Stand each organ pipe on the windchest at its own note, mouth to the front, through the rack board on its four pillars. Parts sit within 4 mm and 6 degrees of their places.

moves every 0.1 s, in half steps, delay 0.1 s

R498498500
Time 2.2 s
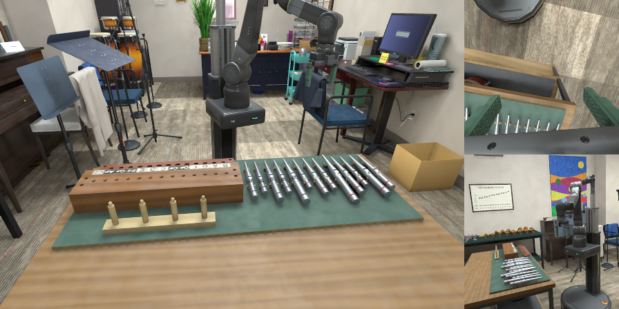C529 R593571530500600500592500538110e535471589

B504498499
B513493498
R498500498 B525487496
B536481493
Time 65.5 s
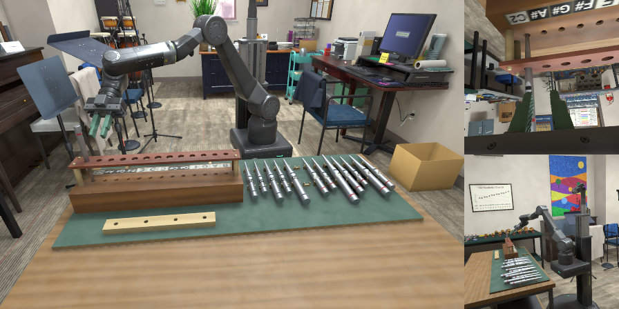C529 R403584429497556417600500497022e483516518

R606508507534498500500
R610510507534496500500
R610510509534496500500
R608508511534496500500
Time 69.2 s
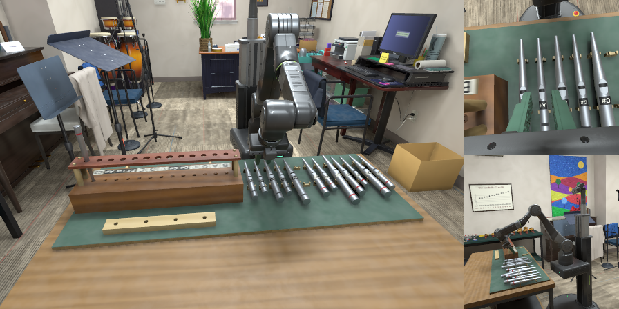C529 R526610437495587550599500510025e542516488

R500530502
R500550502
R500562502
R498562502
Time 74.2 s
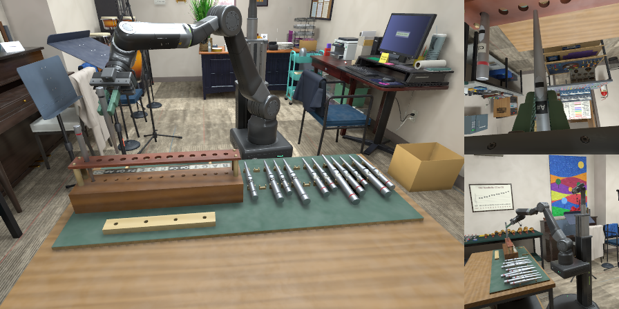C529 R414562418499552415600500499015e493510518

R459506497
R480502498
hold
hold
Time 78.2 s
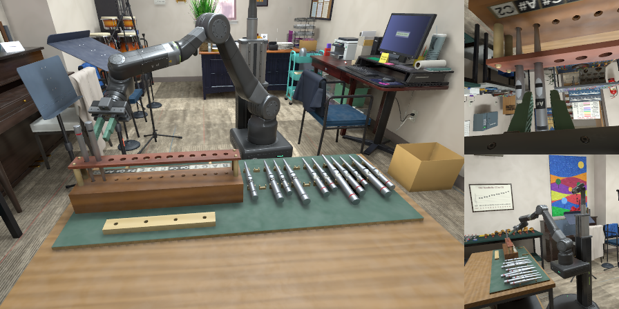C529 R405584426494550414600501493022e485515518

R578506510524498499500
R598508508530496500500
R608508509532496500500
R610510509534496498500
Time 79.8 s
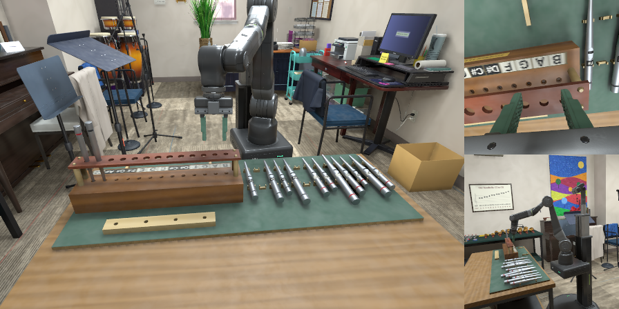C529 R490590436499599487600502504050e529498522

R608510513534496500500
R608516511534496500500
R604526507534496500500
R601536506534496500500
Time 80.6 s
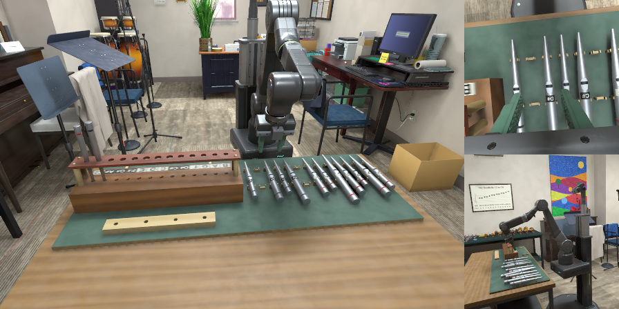C529 R533602439496593536600501509050e544507501

R546532500518498500500
R530520500512498501500
R514510502
hold
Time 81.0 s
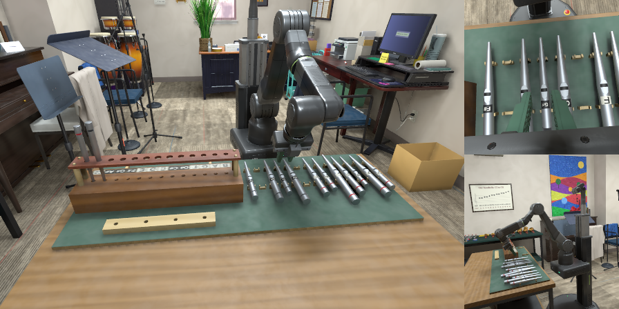C529 R544610439494587549599500511025e550514492

hold
hold
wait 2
R498498500
hold
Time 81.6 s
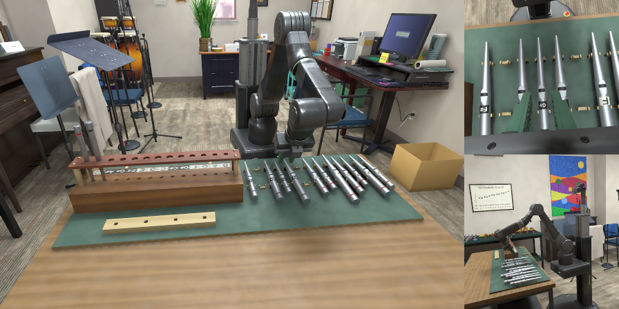C529 R545610439494587549599500511025e550514491

hold
hold
R498514502
R498530502500502500500
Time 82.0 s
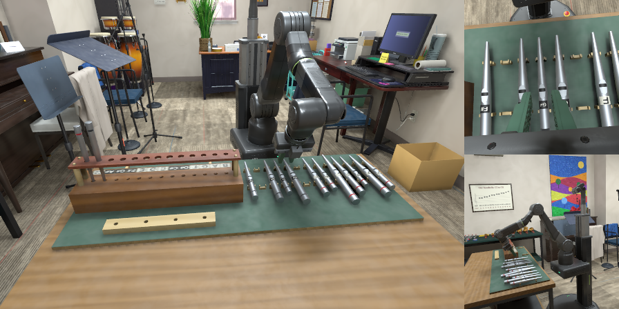C529 R544610439494587549599500511025e550514491

R500550502
R500562504
R500562504
R500552502500500500500
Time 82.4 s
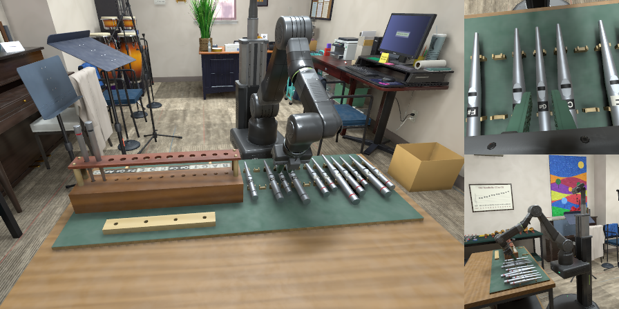C529 R544622439495587549599500510025e551517487

R500540500
R500532502
R500516502
R500504502
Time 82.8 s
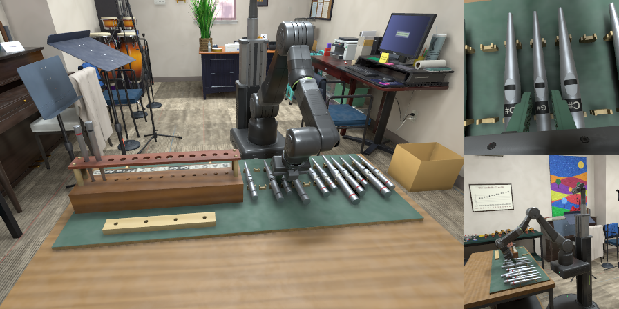C529 R544630439495587550599500510025e551521483

hold
R500498502500500500483
hold
hold
hold
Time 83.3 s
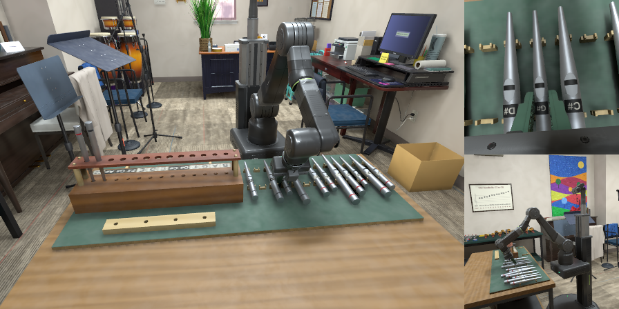C529 R544630439495587550599500510017e551522483

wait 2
R498490500
R498476500
R494454501496500499500
R486436500492500499500
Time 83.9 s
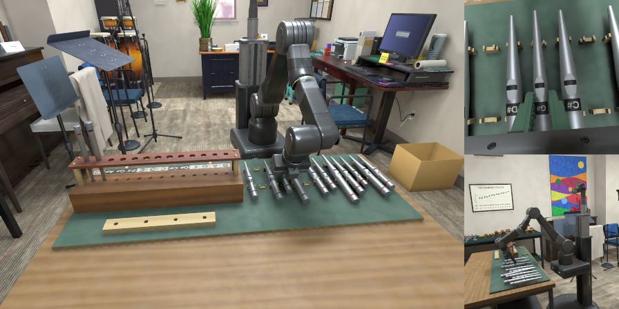C529 R544627439495587550599500510017e551521483

R475422497484502498500
R465414492475502497500
R457406491471502498500
R452404490471502498500
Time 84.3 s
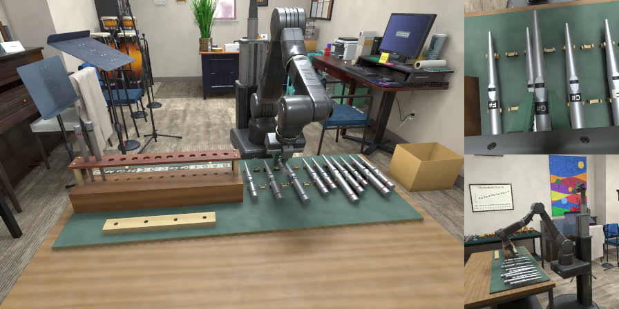C529 R538610437497593537600499509017e547512495

R452406490471502498500
R454406490469502498500
R454404490470502500500
R454402490470502500500
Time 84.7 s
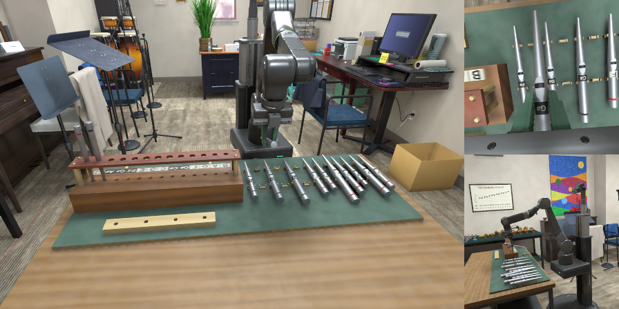C529 R528590435500599516600499508017e541502510

R450406488469502498500
R442412489468502498500
R428424489466502498500
R414442487466502498500
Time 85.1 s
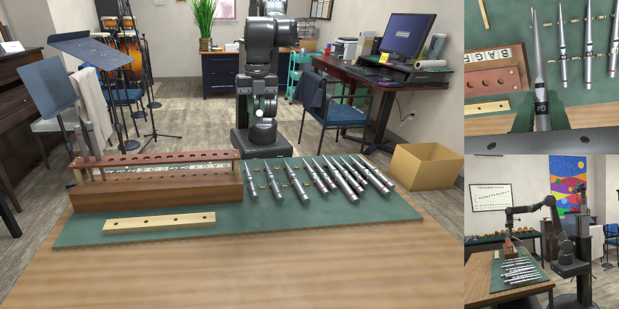C529 R516571432501600492600499506017e538497524

R404462486468502498500
R397480485468504500500
R396492487468504500500
R396496487470502500500
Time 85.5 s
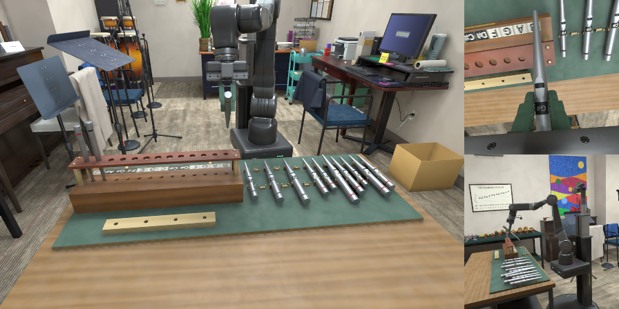C529 R495564428502595469600499505017e533496530

R394496487470502500500
R394498487470502500500
R394496487470502500500
R396494487470502500500
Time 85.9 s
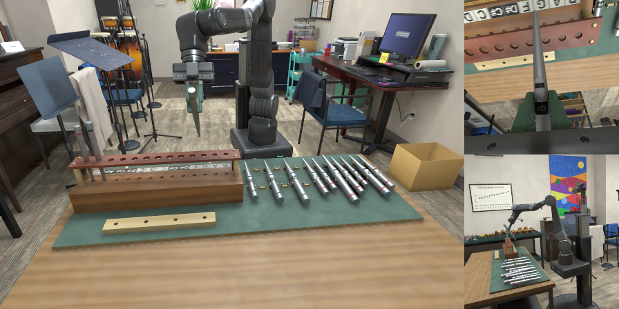C529 R472564425503586448600499504017e527496530

R396496487470504500500
R394494487468504500500
R394494489468502500500
R396492489470502500500
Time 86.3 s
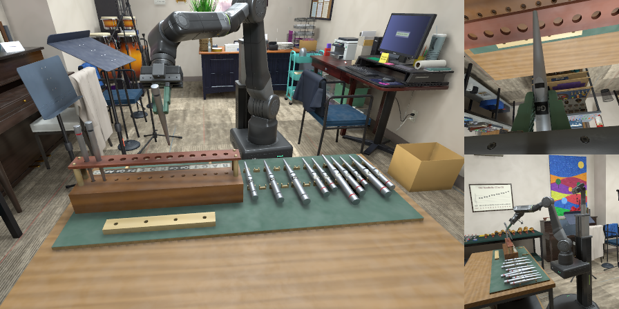C529 R449563422502572430600499502017e517499526

R396492489470502502500
R398494491470502502500
R406496492474502501500
R416502492482502500500
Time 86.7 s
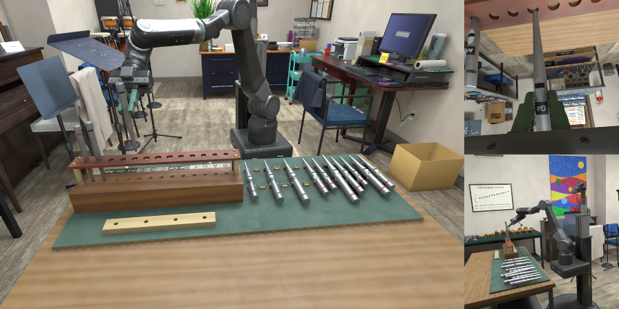C529 R427562420501555417600500501017e503504522

R435506494
R451508498
R471504498498500500500
hold
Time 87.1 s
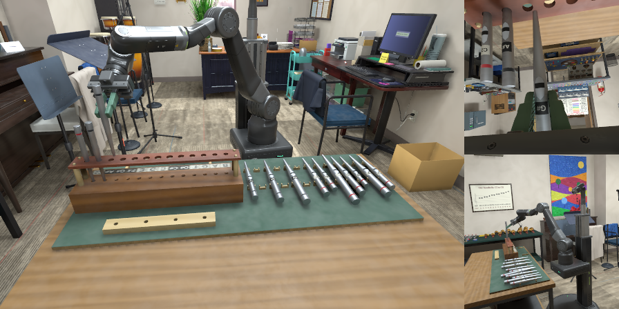C529 R413563418501551414600500500017e492511518

R500500502
hold
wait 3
R504498500
hold
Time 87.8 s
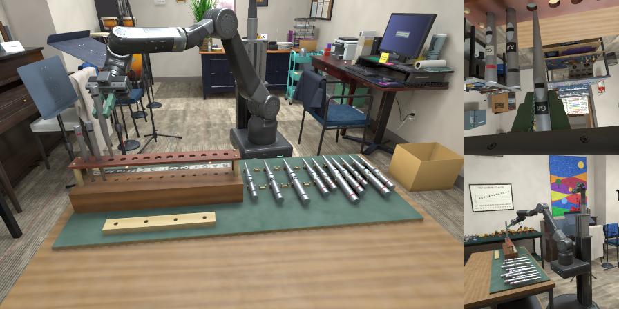C529 R413564418501550413600500501017e490512517

R504498501
hold
hold
R498508500500502500500
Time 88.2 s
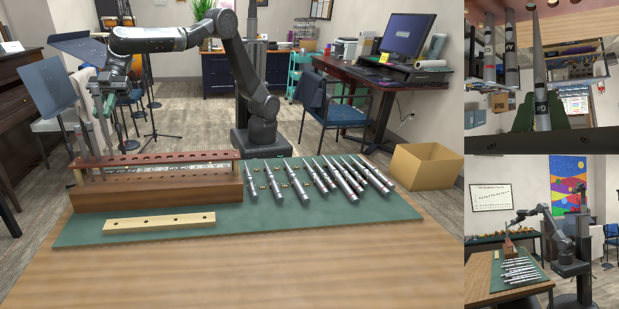C529 R413564418501550413600500501017e491512517

R494520499
R496536499498502502500
R498546500
R500548502
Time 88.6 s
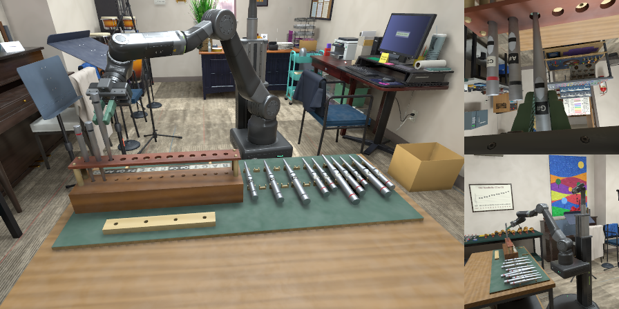C529 R412569418499550413600500499017e490513517

R500546502
R502542502
R502538502
R502530502
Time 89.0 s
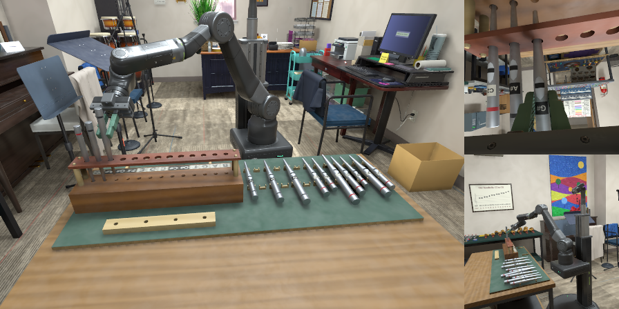C529 R412579418499549413600501499017e487514515

R502522502
R502518502
R502514502
R502506502
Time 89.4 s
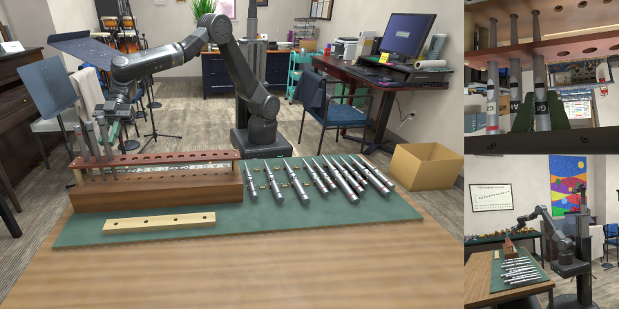C529 R412585418499550413600500499017e486516514

hold
hold
R502500502502500500510
R502500502502500500506
R502500502500500500500
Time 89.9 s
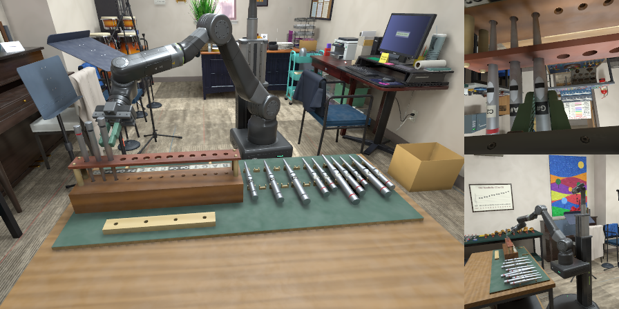C529 R412585418499550413600500499017e486516514

hold
hold
hold
R501496510
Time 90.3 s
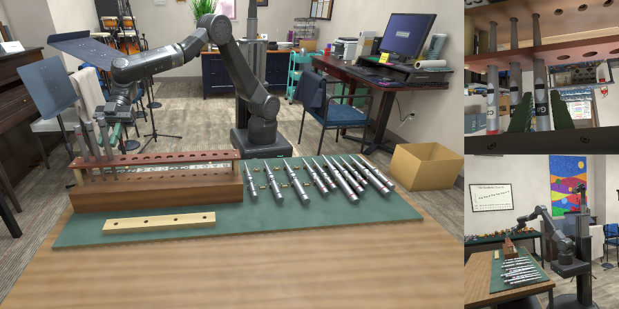C529 R412585418499550413600500499023e485516514

R501492526
R503490542
R507488556502500500500
R518490550506498499500
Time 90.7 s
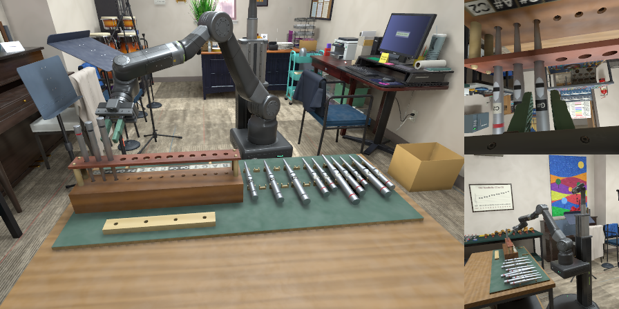C529 R412584424499550413600500499023e486514517

R538494532514498500500
R560502513522498501527
R583504502528498501500
R597506498534498500500
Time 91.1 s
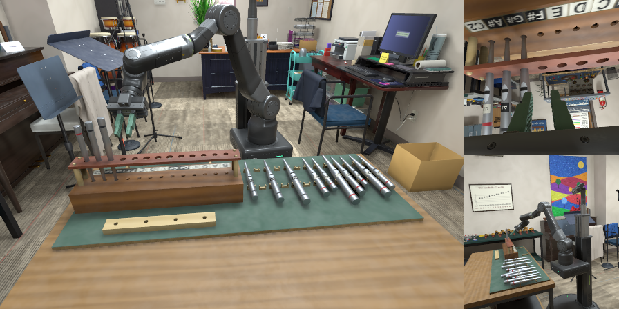C529 R421584430500560420600501500026e493509521

R605506499538498501500
R607504501538498501500
R607504501538498501500
R605504501538496501500
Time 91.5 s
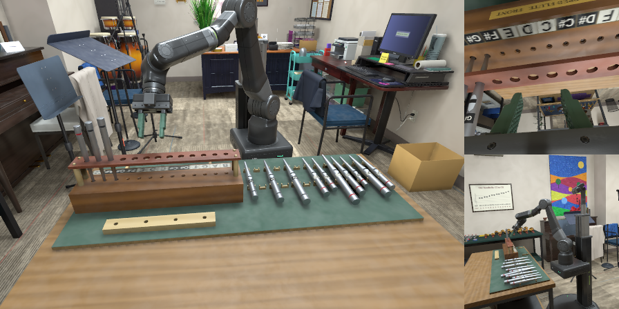C529 R443585430501579439600501502050e508503521

R607504503538496501500
R607504503538498501500
R607502503538498501500
R605502503538498501500
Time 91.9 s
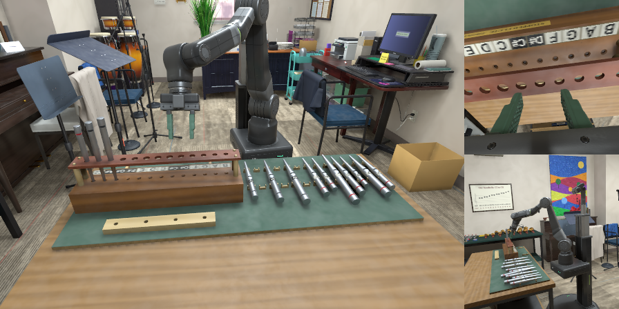C529 R466586430500593463600501504050e519500520

R605502503538498501500
R607502503538496501500
R607500505538496501500
R605498505538498501500
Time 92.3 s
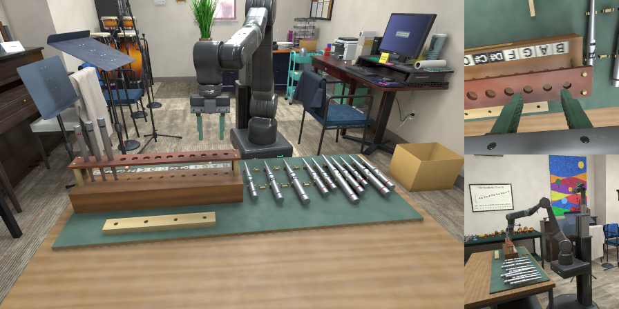C529 R488587430499600491600501506050e527501516

R605498505538498501500
R599502504538498501500
R589506501536498500500
R566520496532498500500
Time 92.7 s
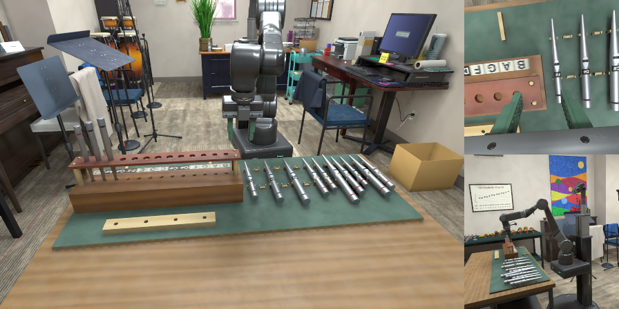C529 R510587431497598519600502508050e534504507

R539544489530498500500
R518564484531498502482
R508570481529498502500
R504558485522498501500
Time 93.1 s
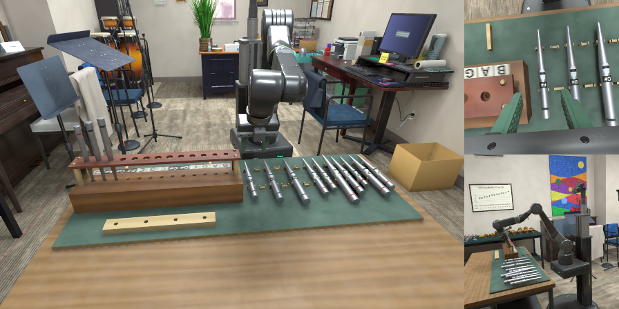C529 R517597428495591541600501510048e538513492

R501540492514498500500
R501522496508500499500
R500508498502500500500
hold
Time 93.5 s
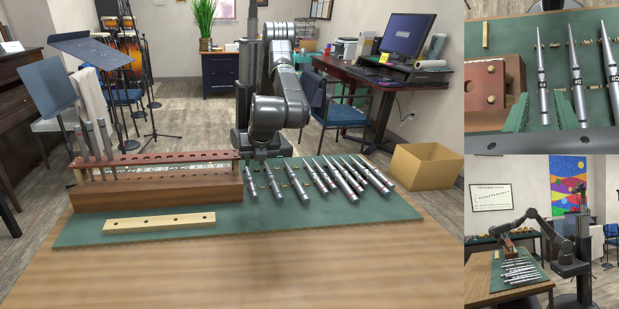C529 R518605425495587550599500510032e538521482

hold
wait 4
R500498504
hold
hold
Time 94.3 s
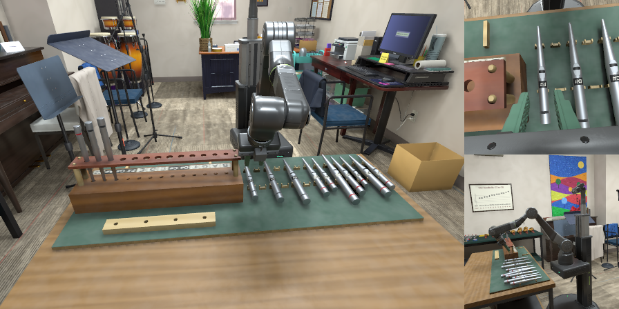C529 R517605426494587549599500511032e538521482

R500500502
R500502502
R500510502
R500524502
R500546502
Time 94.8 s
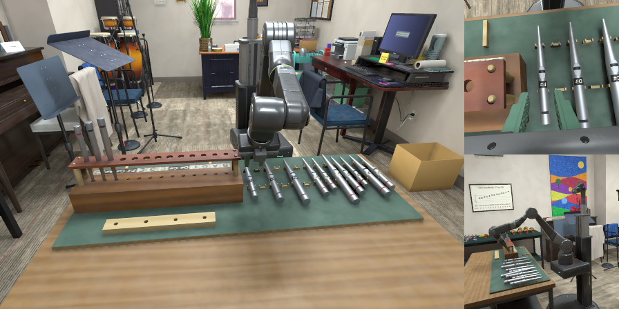C529 R517606426494587549599500511032e538522482

R500562502
R500566502500500500500
R502562502
R502554502
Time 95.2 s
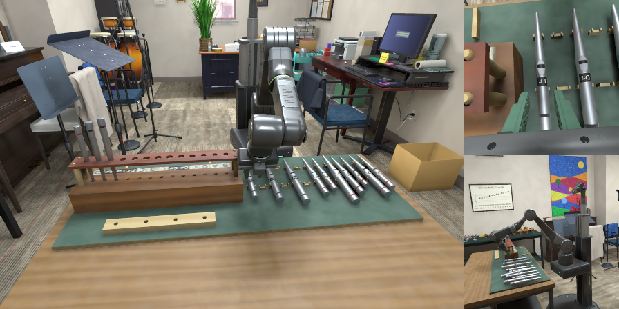C529 R517618426494587550599500511032e538525478

R500544502500500500500
R500534502
R500526502
R500514502
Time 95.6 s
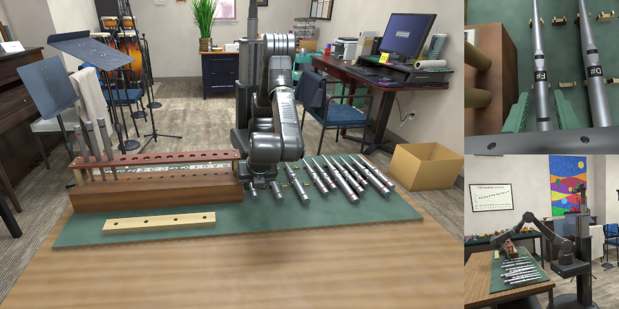C529 R517628426495586550599500511032e538529474

hold
hold
R502498502500500500477
hold
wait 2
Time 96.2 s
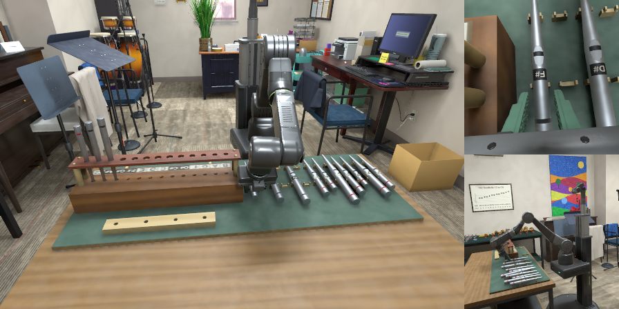C529 R517630426495586550599500511032e538530473

hold
hold
R500490502
R500474502
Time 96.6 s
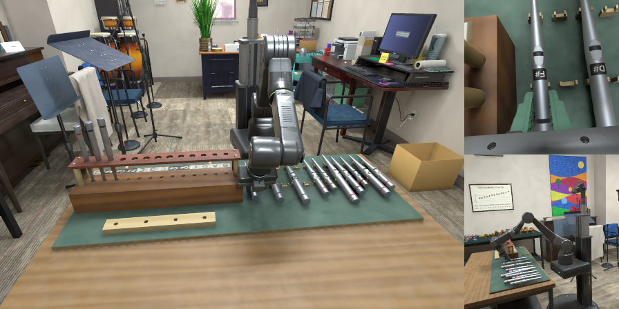C529 R517630426495586550599500511018e538530473

R500456502
R500444502
R500438502
R500438502
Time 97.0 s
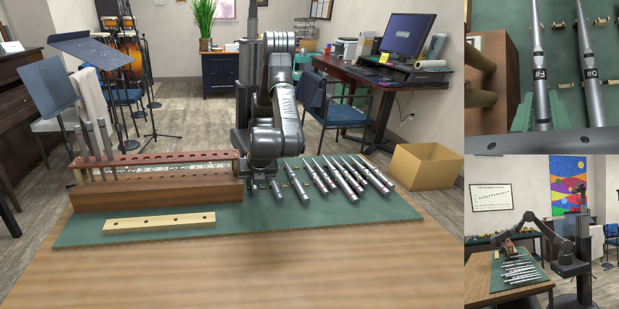C529 R517622426495587550599500511018e538527476

R500434502498500498500
R499426504492500499500
R497414508482498498500
R498404512473498497500
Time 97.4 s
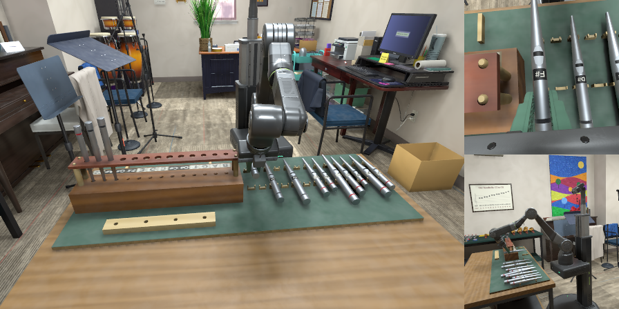C529 R517608426495588547599500510018e538521482

R496394515467498496500
R496392513465498496500
R496392513465496496500
R496392513465496496500
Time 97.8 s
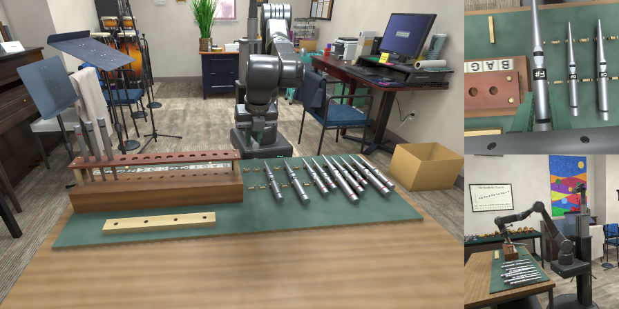C529 R516587428497596526599500512018e537507501

R491392511465498494500
R483396510463498495500
R465412506463498495500
R444432501461496495500
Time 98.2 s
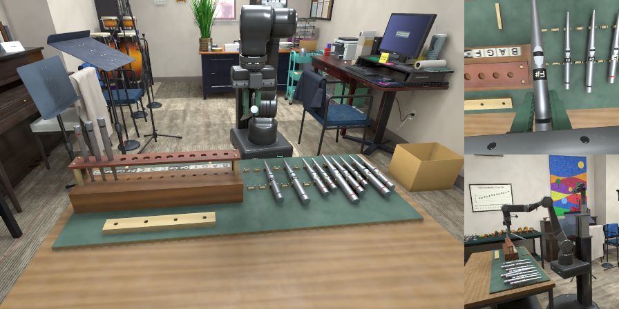C529 R514564430500600500599500514018e536499520

R421456494461496495500
R404476490463498495500
R394490487465498494500
R391496485465498494500
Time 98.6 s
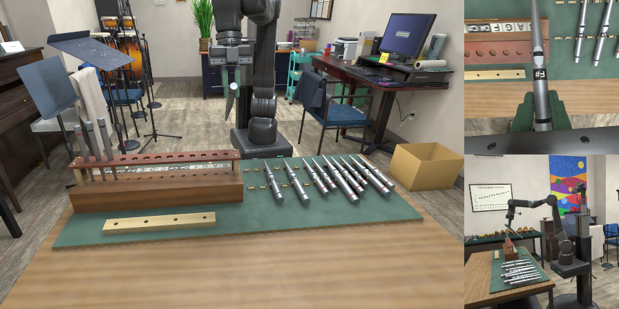C529 R498554429505596472599500517018e533496530

R391496485465498494500
R392494487465498494500
R392494487465498494500
R392494487465498494500
